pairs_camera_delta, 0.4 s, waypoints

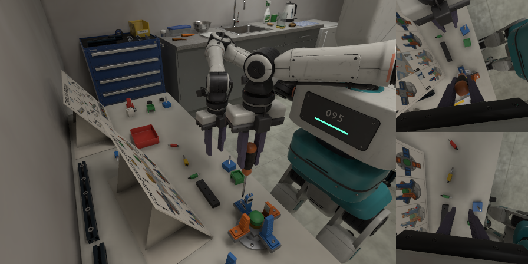R 61 64 800, 1 81 58, 88 -28 38, 39. L 134 77 589, 2 82 57, 96 -17 21, 30. Base. Camera 636, -2 -82 -57

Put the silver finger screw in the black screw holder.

R: position x=+25 y=+22 z=-69 grip=-13 | L: position x=+74 y=-26 z=-16 rotation rx=+0.1 ry=+0.2 rz=-0.2 grip=-30
